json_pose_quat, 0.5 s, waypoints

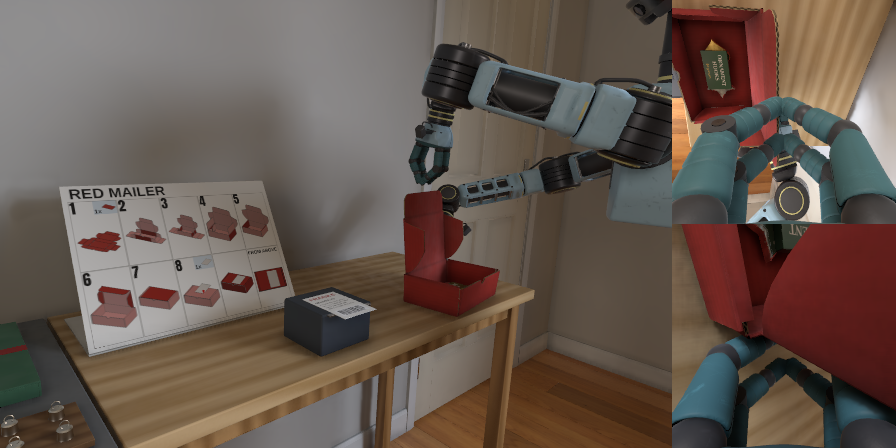R 532 -23 45, -15 64 -75, 9 77 63, 0, tips 19 -3 130, 19 6 131, -19 6 130, -19 -3 130. L 523 49 283, 21 1 -98, 98 2 21, 0, tips 19 3 130, 19 -6 131, -19 -5 131, -19 5 131. Base. Camera -44 1030 361, 64 -74 -18, -75 -66 4
{"right": {"position": [0.532, -0.023, 0.045], "rotation": [0.086, -0.019, -0.936, -0.340], "gripper": 0.000, "thumb": [0.019, -0.003, 0.130], "index": [0.019, 0.006, 0.131], "middle": [-0.019, 0.006, 0.130], "ring": [-0.019, -0.003, 0.130]}, "left": {"position": [0.523, 0.049, 0.283], "rotation": [0.073, 0.694, 0.712, 0.076], "gripper": 0.000, "thumb": [0.019, 0.003, 0.130], "index": [0.019, -0.006, 0.131], "middle": [-0.019, -0.005, 0.131], "ring": [-0.019, 0.005, 0.131]}, "base": [0.000, 0.000, 0.000]}

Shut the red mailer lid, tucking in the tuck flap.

{"right": {"thumb": [0.019, 0.018, 0.117], "index": [0.019, -0.025, 0.109], "middle": [-0.019, -0.023, 0.109], "ring": [-0.019, 0.027, 0.109]}, "left": {"position": [0.521, 0.049, 0.263], "thumb": [0.019, -0.017, 0.118], "index": [0.019, 0.026, 0.109], "middle": [-0.019, 0.027, 0.108], "ring": [-0.019, -0.027, 0.108]}}
